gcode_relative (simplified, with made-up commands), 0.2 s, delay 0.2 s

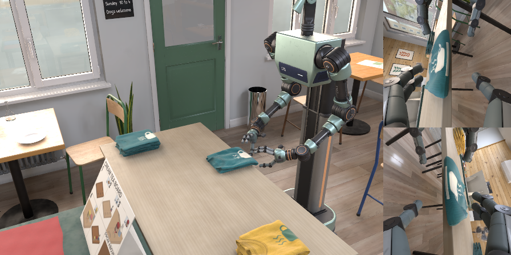R 362 -55 14, 73 63 -26, 34 -1 94, 96, tips 0 -57 145, 12 55 147, -12 56 147. L 365 66 14, 70 -66 -27, -34 1 -94, 96, tips 0 57 146, 12 -55 147, -12 -55 147. Base. Camera 1408 1454 1035, -38 -82 -43, -90 43 -4

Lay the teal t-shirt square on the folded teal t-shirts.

T1 G91 G1 X12.9 Y-0.6 Z0.5 A0.0 B0.0 C0.0 S95.9
T2 G91 G1 X12.2 Y0.3 Z-0.5 A0.1 B-0.1 C0.0 S95.6
